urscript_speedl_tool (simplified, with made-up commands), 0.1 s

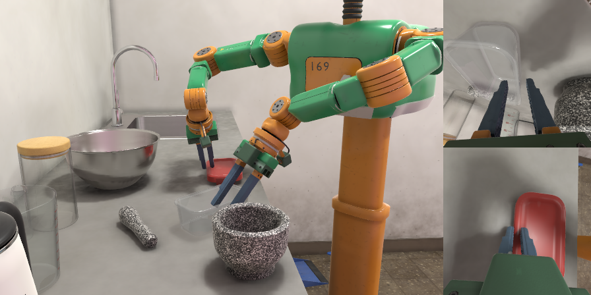R -42 342 1085, 10 89 45, 99 -14 5, 11. L 2 326 746, -56 80 -21, 63 26 -73, 31. Camera 378, 0 26 97, 100 1 0

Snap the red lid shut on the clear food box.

right: speedl(in_tool([0.000, 0.000, 0.000, 0.00, 0.00, 0.00]), a=5)
right: rq_move(227)
left: speedl(in_tool([0.005, -0.002, -0.012, 0.03, -0.04, -0.01]), a=5)
left: rq_move(173)
